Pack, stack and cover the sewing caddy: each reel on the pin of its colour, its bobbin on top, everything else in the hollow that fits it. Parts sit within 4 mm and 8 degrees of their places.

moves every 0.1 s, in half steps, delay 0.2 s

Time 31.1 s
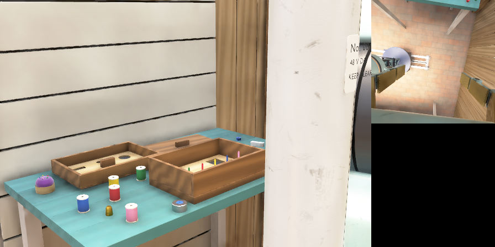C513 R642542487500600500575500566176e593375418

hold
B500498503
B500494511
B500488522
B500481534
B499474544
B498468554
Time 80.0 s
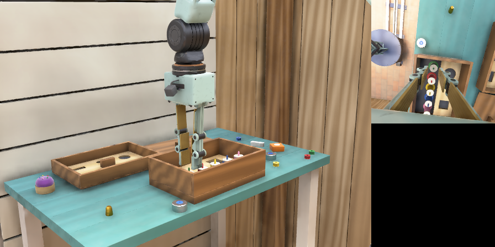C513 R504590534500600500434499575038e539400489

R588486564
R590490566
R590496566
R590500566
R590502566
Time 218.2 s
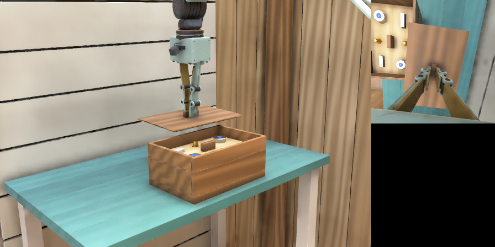C513 R503571600499600502437498578015e547417513

R524484411493498497500
R524490411495498497500
R522494411496498499500
R522500411496498499500
R522506415496496499500
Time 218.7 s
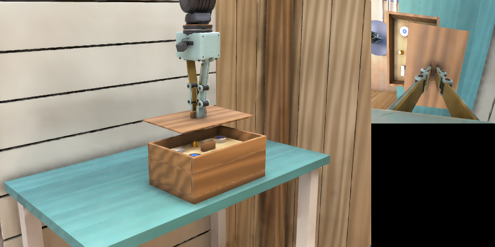C513 R510567575499600502436498577015e552400496

R518512426
R514518441496498499500
R509520460
R506522477496498499500
R503514491
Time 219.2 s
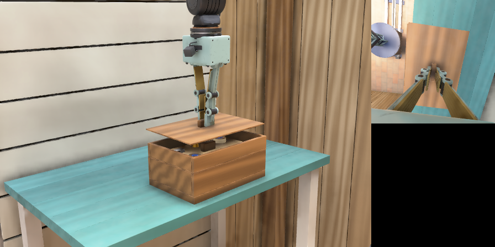C513 R514570556499600502434498575015e553394490

hold
hold
hold
hold
hold
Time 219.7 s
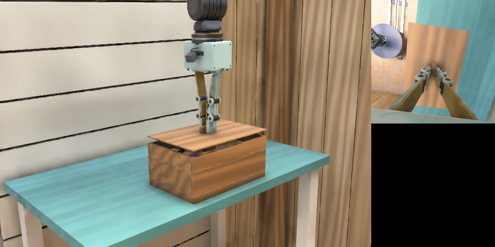C513 R515573554500600500434500575015e552395491

hold
R500500498
R500504498
R500508500
R500510500
R500510500
R500508500
R500508500
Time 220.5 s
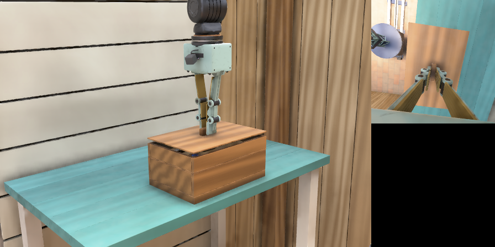C513 R515575554500600500434500575015e551396492

R500510500
R500508500
hold
hold
hold
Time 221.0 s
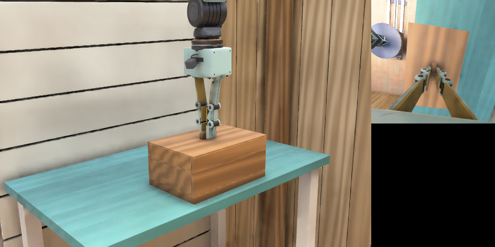C513 R515577554500600500434500575015e550398493

hold
hold
hold
R500502500
hold
hold
R500498500
hold
hold
hold
R500500500500500500518
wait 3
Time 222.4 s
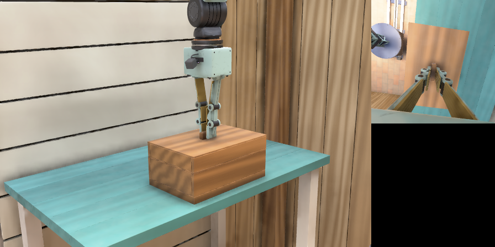C513 R515577554500600500434500575015e550398493

hold
hold
R500492500
R500472500
R502450498
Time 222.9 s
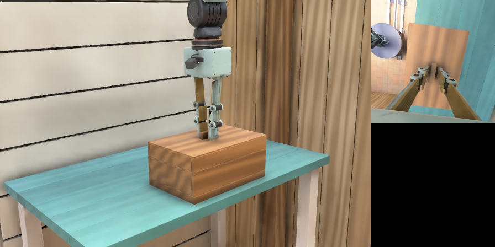C513 R515577554500600500434500575033e551397493

R505440491
R511434482
R519422468
R526412459
R527416457
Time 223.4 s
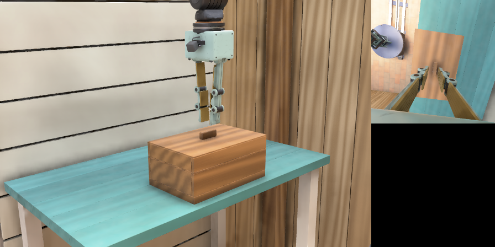C513 R516563552500600501434499575033e555391485

R524434461
R519454470
R513472480
R507490491
hold
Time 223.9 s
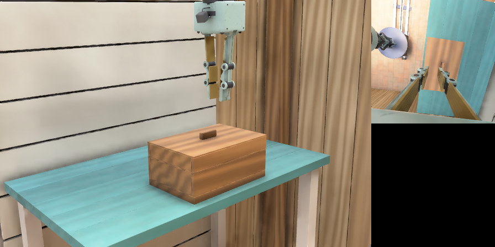C513 R523545542499600501434498575033e565377468

R500502500
hold
hold
hold
hold
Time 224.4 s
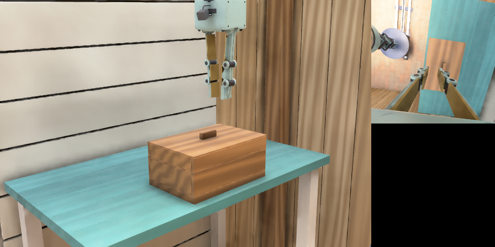C513 R523545541500600500434500575033e565378468

hold
hold
hold
hold
hold
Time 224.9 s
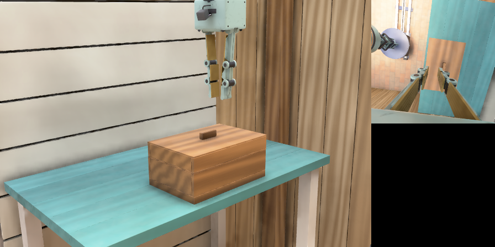C513 R523545541500600500434500575033e565378468

hold
hold
hold
hold
hold
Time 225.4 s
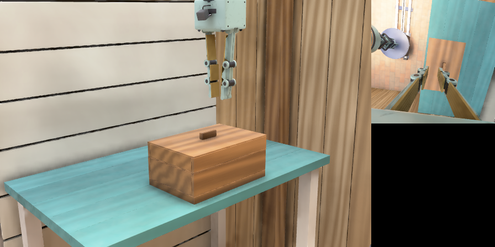C513 R523545541500600500434500575033e565378468

done
